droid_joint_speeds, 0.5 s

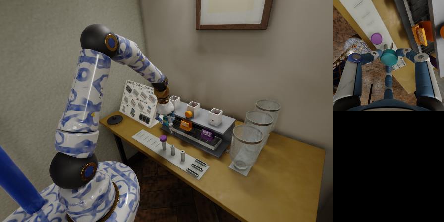R joints -13 30 -7 106 4 38 70, 538 60 198, 12 -1 -99, 42 -91 5, 36, tips 0 -24 146, 24 14 146, -23 13 146. Torso joints 581. Base. Camera -14 -400 716, 65 55 -52, 60 -79 -8

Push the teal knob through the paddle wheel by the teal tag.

[-0.69, -0.12, -0.49, 0.48, -0.30, -0.98, 0.57, 0.85, 0.000, 0.000, 0.000, 0.000, 0.000, 0.000, 0.000, 0.000, 0.000, 0.000, 0.000, 0.000, 0.000]
